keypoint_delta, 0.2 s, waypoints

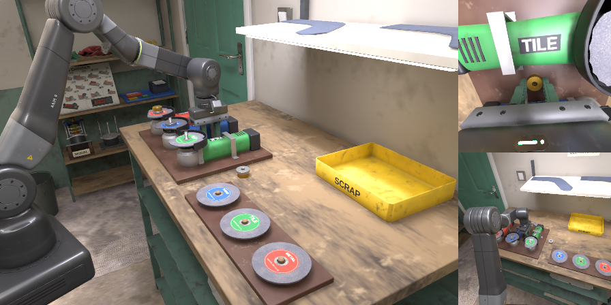R -84 440 1043, 0 100 0, -90 0 -44, 31. Base. Camera 474, -3 42 91, 100 7 0

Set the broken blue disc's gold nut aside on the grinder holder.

R500496500514500507486500493 B500500500
